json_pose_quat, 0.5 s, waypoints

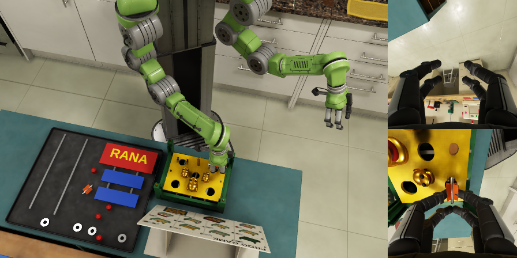R 459 -20 102, 2 10 -99, -87 50 3, 5, tips 19 -11 145, 18 10 146, -18 6 144, -18 -5 144. L 479 432 256, 37 21 -90, -60 80 -5, 43, tips 18 30 146, 18 -29 146, -18 -30 146, -18 29 146. Base. Camera 980 -287 1363, -49 15 -86, 30 96 0
{"right": {"position": [0.459, -0.020, 0.102], "rotation": [0.033, -0.500, 0.865, 0.037], "gripper": 0.005, "thumb": [0.019, -0.011, 0.145], "index": [0.018, 0.010, 0.146], "middle": [-0.018, 0.006, 0.144], "ring": [-0.018, -0.005, 0.144]}, "left": {"position": [0.479, 0.432, 0.256], "rotation": [0.214, -0.312, 0.924, 0.044], "gripper": 0.043, "thumb": [0.018, 0.030, 0.146], "index": [0.018, -0.029, 0.146], "middle": [-0.018, -0.030, 0.146], "ring": [-0.018, 0.029, 0.146]}, "base": [0.000, 0.000, 0.000]}

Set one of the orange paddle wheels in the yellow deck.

{"right": {"position": [0.460, -0.020, 0.090], "rotation": [-0.018, -0.505, 0.861, 0.051], "gripper": 0.000, "thumb": [0.019, 0.001, 0.141], "index": [0.018, -0.008, 0.137], "middle": [-0.018, -0.006, 0.138], "ring": [-0.018, 0.007, 0.138]}, "left": {"position": [0.480, 0.433, 0.255], "thumb": [0.018, 0.029, 0.146], "index": [0.018, -0.030, 0.146]}}
